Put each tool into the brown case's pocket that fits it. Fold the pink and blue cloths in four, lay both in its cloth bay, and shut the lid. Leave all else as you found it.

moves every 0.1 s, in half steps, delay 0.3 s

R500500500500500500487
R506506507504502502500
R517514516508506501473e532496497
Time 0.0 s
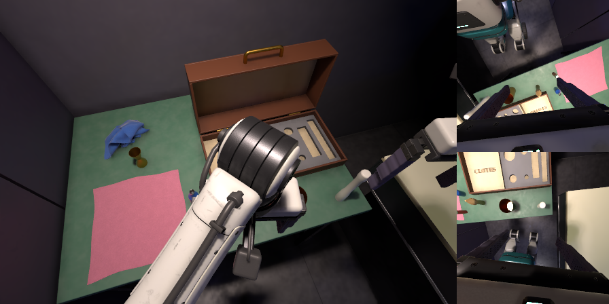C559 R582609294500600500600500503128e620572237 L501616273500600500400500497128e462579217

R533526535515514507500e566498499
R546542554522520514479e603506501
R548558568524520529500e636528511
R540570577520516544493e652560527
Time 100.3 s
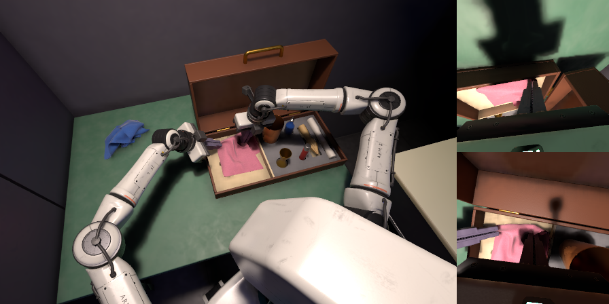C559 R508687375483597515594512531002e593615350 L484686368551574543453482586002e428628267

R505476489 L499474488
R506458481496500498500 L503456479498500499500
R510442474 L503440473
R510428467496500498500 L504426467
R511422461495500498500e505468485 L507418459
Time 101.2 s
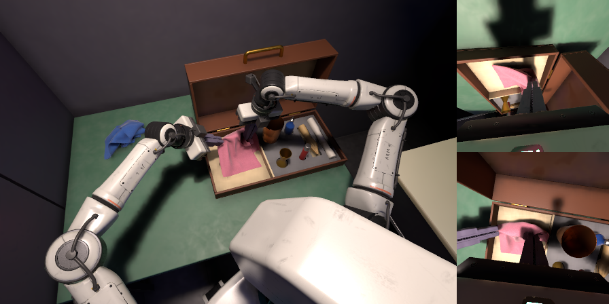C559 R510668366483598511594513531002e595610347 L486667359551574543453483587002e424617261

R519430429493500497500e505470480 L514430430
R520436428493500497500e505468478 L516434426498502499500
R520450421493500497500e506474481 L518448422
R523466416493500497500e509482484 L518464416498502499500
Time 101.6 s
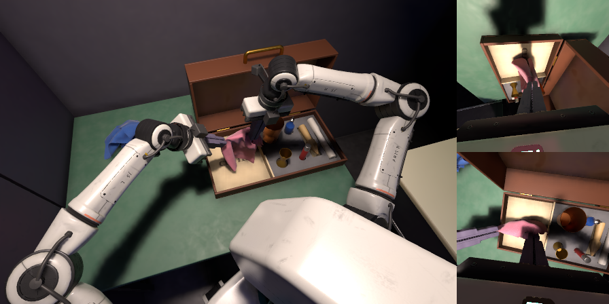C559 R513652353484599506594513530002e596605344 L489651347553574542453483587002e421607252

R523482410493500497500e514486484 L522480409
R525492406490498498500e514490484 L523492405498502499500
R526504409490498498500e513492486 L522502409499502497500
R523512416491500496500 L520512417
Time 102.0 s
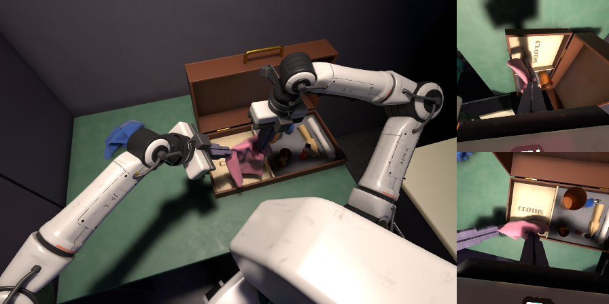C559 R517643336485599502595514529002e598599339 L493641330554573542454484587002e417600241

R519524429493500497500 L516524430498502499500
R515534448493498497500 L511534446
R508536473 L506536472498502499500
R502534496 L500534496
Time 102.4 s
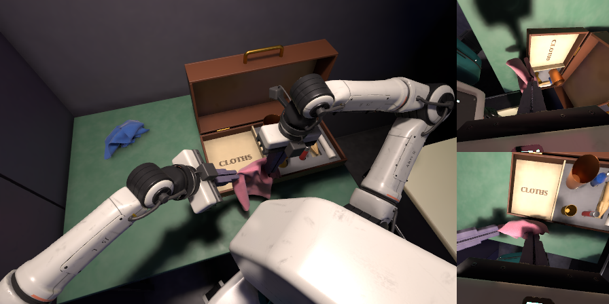C559 R522644318487599497595514529002e601597337 L498642312555573541455484588002e413597228

R495528522 L491528520498500499500
R490520542502498501500 L486520540
R487514553506496501500e497508507 L482514553498498499500
R484514559507498499500e493502506 L482512558
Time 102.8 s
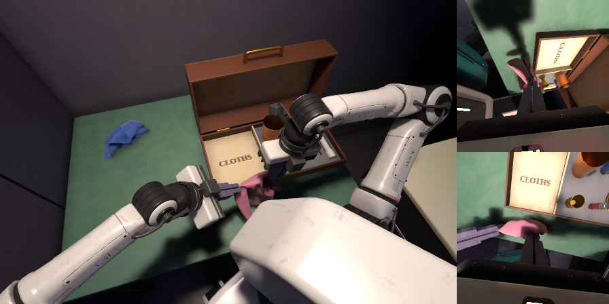C559 R523651314488599494595514530002e602599338 L499650308556573540456485589002e411599225

R484518559507498499500e492506507 L482516558
R484524559509498500500e493510510 L481522557499498502500
R484528559508498501500e492512512 L482526555
R485532557508498501500e492514512 L482530555
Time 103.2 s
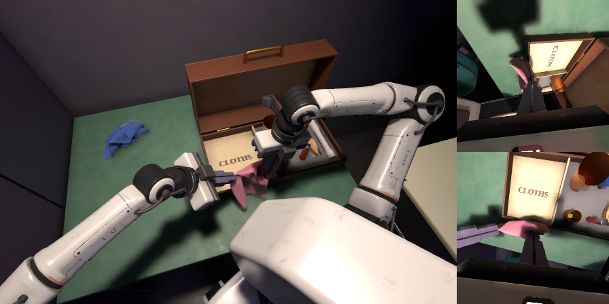C559 R519655325487599496594513532002e601602340 L496653319556573539456486589002e411602232

R485536557509498500500e492514512 L483534556500498500500
R485536557509498500500e491512511 L482534553
R485534557507496499500e491510511 L482534553500498500500
R485536557507496499500 L482536553
